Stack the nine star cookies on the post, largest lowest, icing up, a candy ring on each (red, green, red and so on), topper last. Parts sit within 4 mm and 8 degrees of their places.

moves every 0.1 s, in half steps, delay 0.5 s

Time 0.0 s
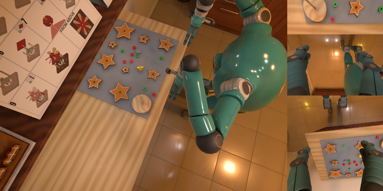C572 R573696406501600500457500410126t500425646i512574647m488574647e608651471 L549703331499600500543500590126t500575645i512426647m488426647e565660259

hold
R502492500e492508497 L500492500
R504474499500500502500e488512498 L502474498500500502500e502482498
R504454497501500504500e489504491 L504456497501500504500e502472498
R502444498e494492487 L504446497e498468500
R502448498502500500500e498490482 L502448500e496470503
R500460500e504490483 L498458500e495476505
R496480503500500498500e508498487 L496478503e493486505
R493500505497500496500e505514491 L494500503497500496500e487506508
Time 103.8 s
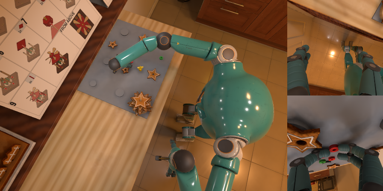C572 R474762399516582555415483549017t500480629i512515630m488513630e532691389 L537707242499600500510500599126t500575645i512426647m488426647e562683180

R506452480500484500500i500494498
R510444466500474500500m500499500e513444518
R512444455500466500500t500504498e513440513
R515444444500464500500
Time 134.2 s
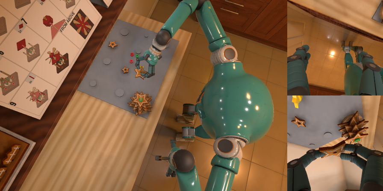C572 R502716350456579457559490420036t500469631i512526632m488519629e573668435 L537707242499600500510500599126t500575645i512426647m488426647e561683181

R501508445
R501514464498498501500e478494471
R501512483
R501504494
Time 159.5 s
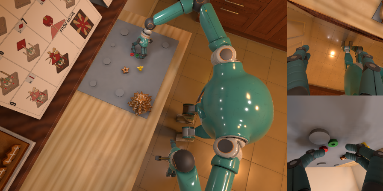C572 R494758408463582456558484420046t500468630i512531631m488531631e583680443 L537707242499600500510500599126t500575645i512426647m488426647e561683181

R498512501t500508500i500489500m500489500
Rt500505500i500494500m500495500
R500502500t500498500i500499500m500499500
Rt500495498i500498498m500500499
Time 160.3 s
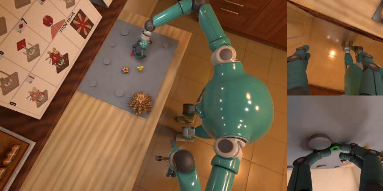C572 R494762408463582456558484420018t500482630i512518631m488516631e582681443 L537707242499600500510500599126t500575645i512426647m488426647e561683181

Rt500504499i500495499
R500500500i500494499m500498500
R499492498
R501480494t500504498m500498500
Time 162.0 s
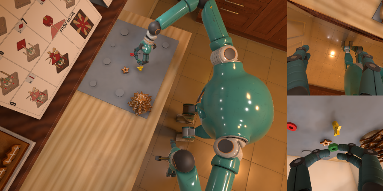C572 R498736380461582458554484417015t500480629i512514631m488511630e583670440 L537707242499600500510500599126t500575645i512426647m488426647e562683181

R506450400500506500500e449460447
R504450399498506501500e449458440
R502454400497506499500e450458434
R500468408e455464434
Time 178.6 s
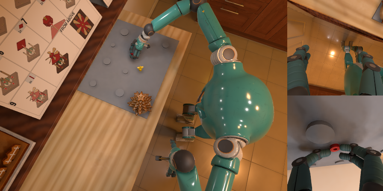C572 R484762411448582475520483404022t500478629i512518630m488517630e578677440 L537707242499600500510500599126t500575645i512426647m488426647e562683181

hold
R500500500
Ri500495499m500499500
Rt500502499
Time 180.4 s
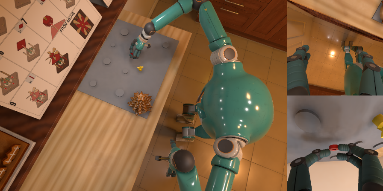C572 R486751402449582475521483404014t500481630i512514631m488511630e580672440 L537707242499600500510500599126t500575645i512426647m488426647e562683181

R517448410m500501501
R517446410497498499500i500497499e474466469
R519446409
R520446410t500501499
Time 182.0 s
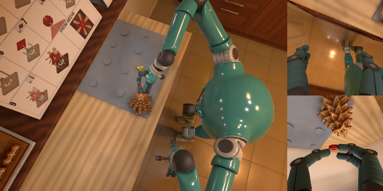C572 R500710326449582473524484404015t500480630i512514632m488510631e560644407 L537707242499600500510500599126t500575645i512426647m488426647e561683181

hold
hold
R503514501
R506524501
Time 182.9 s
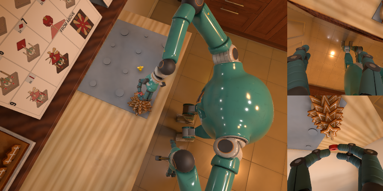C572 R501713320449582473525483404015t500480630i512514632m488510631e557644403 L537707242499600500510500599126t500575645i512426647m488426647e562683181

R500522500
R500512500e498500497
Re501496497
hold
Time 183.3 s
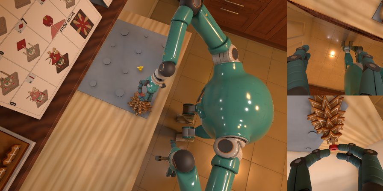C572 R501719320449582473525483405014t500480630i512514632m488510631e555646403 L537707242499600500510500599126t500575645i512426647m488426647e562683181

hold
R500502500t500501500i500498499
R500502500i500499500
R500498500t500499500i500501500m500501500
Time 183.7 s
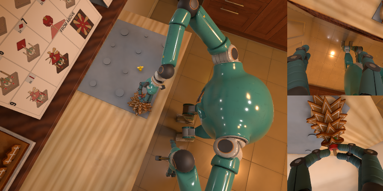C572 R501722320449582473525483404014t500480630i512514632m488510631e554646402 L537707242499600500510500599126t500575645i512426647m488426647e562683181

R501490502t500498500i500502500m500503500
R507478507t500496500i500504500m500504500
R516470514502500499500t500492500i500510499m500512500
R521468530504502495500t500496500
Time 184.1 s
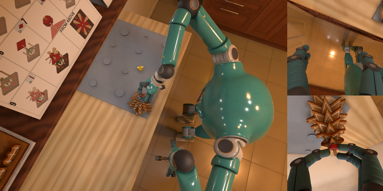C572 R501722320449582473525483404015t500480630i512514632m488510631e554647402 L537707242499600500510500599126t500575645i512426647m488426647e562683180

R521474546505502490500i500506499
R515488566507502489500t500501500e527518551
R507508583509504488500
R500528592509504485500
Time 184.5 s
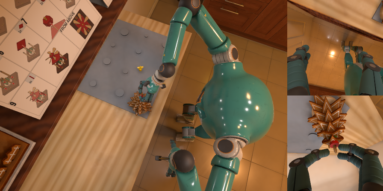C572 R503717323450582474524484404026t500475630i512520631m488517631e556645404 L537707242499600500510500599126t500575645i512426647m488426647e562683180

R495538590510504486500
R490548591509504488500
R486554588509504488500e517528534
R485558587510504486500e511524526
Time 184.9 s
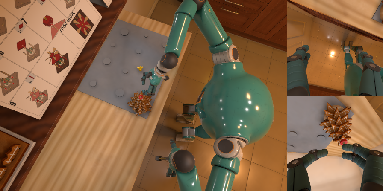C572 R506716336456587478521487403031t500475630i512523631m488523631e562648415 L537707242499600500510500599126t500575645i512426647m488426647e562683181

R485560582510504486500e506526522
R487562578509504488500e503526517
R487562574509504488500
R489554563509504488500
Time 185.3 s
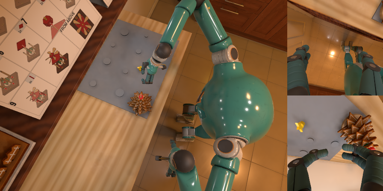C572 R505725355464592485518491402031t500475630i512523631m488523631e567654424 L537707242499600500510500599126t500575645i512426647m488426647e562683180

R491548550509504488500
R494538536506504491500
R497530525
R498516513502500499500
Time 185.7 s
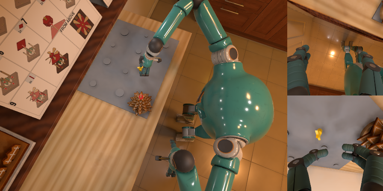C572 R502738372473596492515496401031t500475630i512523631m488523631e568660428 L537707242499600500510500599126t500575645i512426647m488426647e562683181

hold
hold
R500522500501494502500t500506500i500496500m500496500
R502544499501490502500i500495500m500495500
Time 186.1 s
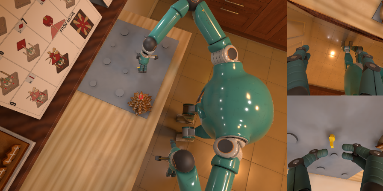C572 R501747381479598497512499401031t500475630i512523631m488523631e566664429 L537707242499600500510500599126t500575645i512426647m488426647e562683181

R502542499500492500500t500506500i500495500m500495500
R500524500i500495500m500495500
R498510501t500502500i500495500m500495500
R500504500t500502500i500495500m500495500
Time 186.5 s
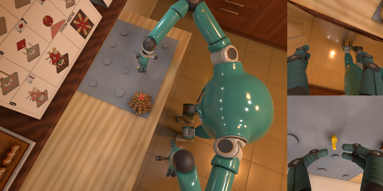C572 R501751381479598497515500401027t500478630i512522631m488522631e566665429 L537707242499600500510500599126t500575645i512426647m488426647e562683181

Rt500503500i500495500m500495500
Rt500504500i500495500m500495500
Rt500504500i500495500m500495500
Rt500504500i500495500m500495500
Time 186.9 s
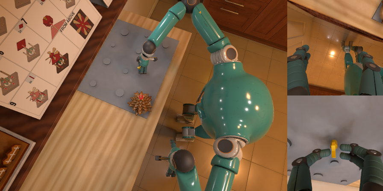C572 R501756381479598496517500402018t500482630i512517631m488517631e564667429 L537707242499600500510500599126t500575645i512426647m488426647e562683181

Rt500504500i500495500m500495500
Rt500499499i500497500m500498500
Rt500501498i500499499m500499499
R500496500t500504497i500498498m500498498
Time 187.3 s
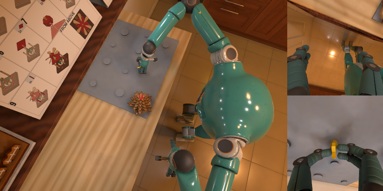C572 R501756381479598496517500402008t500485630i512511631m488511631e564667429 L537707242499600500510500599126t500575645i512426647m488426647e562683181

R501486497t500506497m500497498
R501474490i500497498m500496498e501486494
R501462476i500496498e496478486
R500452458e490476480
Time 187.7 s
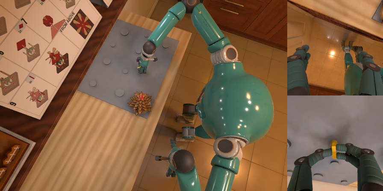C572 R501756381479598496517500402006t500486630i512508631m488508631e564667429 L537707242499600500510500599126t500575645i512426647m488426647e562683181

R500442439500498500500e482474471
R500434425e479466462
R502430416500496500500e476460454
R502428412
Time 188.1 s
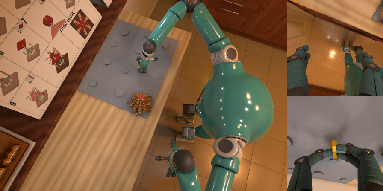C572 R501751379479598496517500402004t500487629i512509631m488508631e564664428 L537707242499600500510500599126t500575645i512426647m488426647e562683181

R500426413500498500500
R501428415
R502424416500498500500
R503422418500496500500e488460439
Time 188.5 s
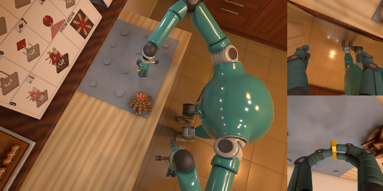C572 R501737364479598496519500402004t500487629i512508630m488508631e560657420 L537707242499600500510500599126t500575645i512426647m488426647e561683181

R503420418e491460435
R503428421499496498500e490468438
R501442426e489474441
R499464437500498500500
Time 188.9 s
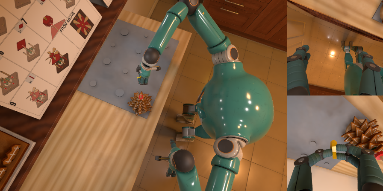C572 R502721345479598496520500402004t500487629i512508630m488508631e555650408 L537707242499600500510500599126t500575645i512426647m488426647e562683181

R497484450
R497498464
R498502482
hold
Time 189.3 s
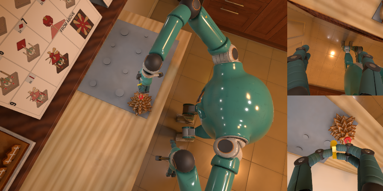C572 R502706328480598495523500403004t500487629i512508630m488508631e553643395 L537707242499600500510500599126t500575645i512426647m488426647e561683181

hold
hold
R500500500
R500504500
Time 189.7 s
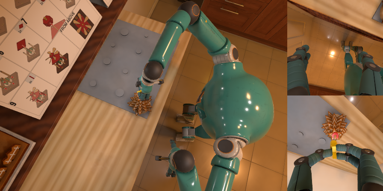C572 R502704320480598496523500403004t500487629i512508630m488508631e551642388 L537707242499600500510500599126t500575645i512426647m488426647e562683181

R501512497
R501518497
R500522500
R500522500
R500522500
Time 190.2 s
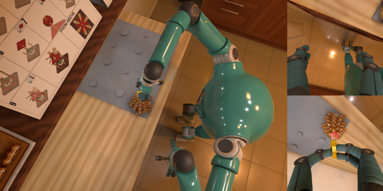C572 R502704320480598495523500403004t500487629i512508630m488508631e551642388 L537707242499600500510500599126t500575645i512426647m488426647e562683180

R500520500
R500520500e499502498
R500520500
R500516500
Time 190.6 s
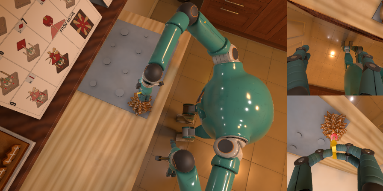C572 R502708320480598496523500403004t500487629i512508630m488508631e550643388 L537707242499600500510500599126t500575645i512426647m488426647e562683180

R500512500
hold
hold
hold
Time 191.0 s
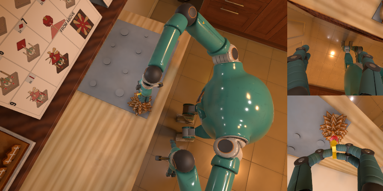C572 R502713320480598495523500403004t500487629i512508630m488508631e549644388 L537707242499600500510500599126t500575645i512426647m488426647e561683181

R500502500t500502499i500498499m500497499
Rt500501500i500499500m500499500
R500498500t500499500i500501500m500501500
R500488500t500497500i500503500m500503500
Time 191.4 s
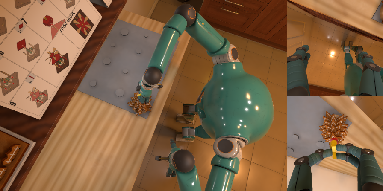C572 R502715320480598496523500403004t500487629i512508630m488508631e548645388 L537707242499600500510500599126t500575645i512426647m488426647e561683181

R503476501t500496499i500504499m500504499
R507466503t500494500i500508500m500508500
R512452509t500489500i500513500m500513500
R516440518t500492500e527474516
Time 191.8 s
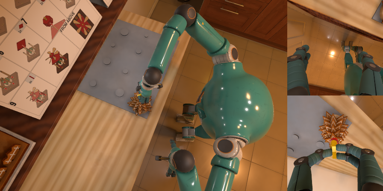C572 R502715320480598495523500403005t500486630i512509631m488509631e548645388 L537707242499600500510500599126t500575645i512426647m488426647e561683181

R519432535m500508500e528482534
R519434554e525498553
R517446574e530504564
R515456585e531512570
